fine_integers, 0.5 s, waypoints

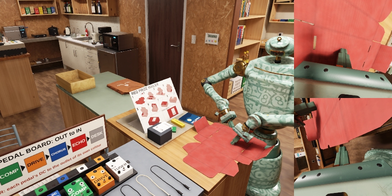R 339 -79 -17, 32 75 -58, 6 -63 -78, 0. L 519 32 17, 25 -40 -88, 10 -89 44, 0. Base. Camera 1557 582 814, -53 -74 -42, -81 59 -2
33873,-7891,-1740,-22166,1150,-4010,0,51887,3185,1651,26761,2130,3142,0,0,0,0

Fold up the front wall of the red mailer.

35686,-7697,1281,-22168,1152,-4002,43,51779,3174,713,26833,2126,3094,0,3,-18,-7
